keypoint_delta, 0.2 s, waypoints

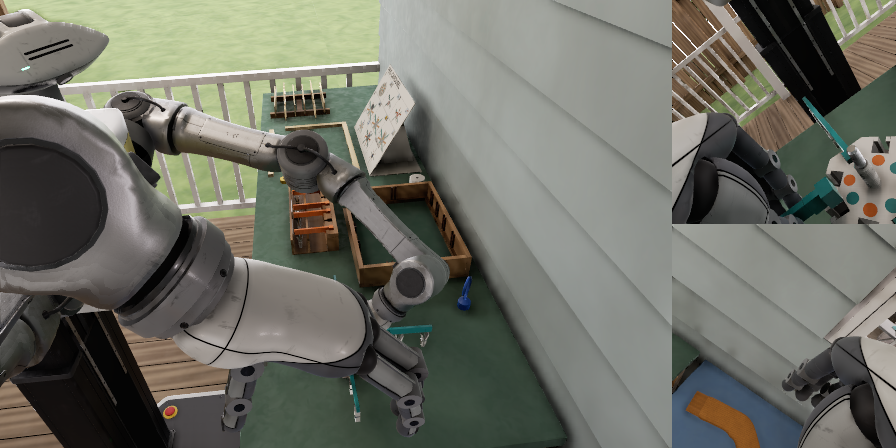R -27 305 196, 0 100 0, 100 0 10, 104, tips 9 -10 133, 25 112 135, 7 113 135, -11 113 131. L -7 734 567, -7 100 -1, 99 7 11, 1, tips 17 -41 134, 25 -59 135, 7 -59 135, -11 -47 60. Base. Camera 852, -2 59 80, 100 4 0

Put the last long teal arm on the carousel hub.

R500500500500500500500500500 L500500500496500499505500500t497487495i498507497m500505497r500500500 B500500500
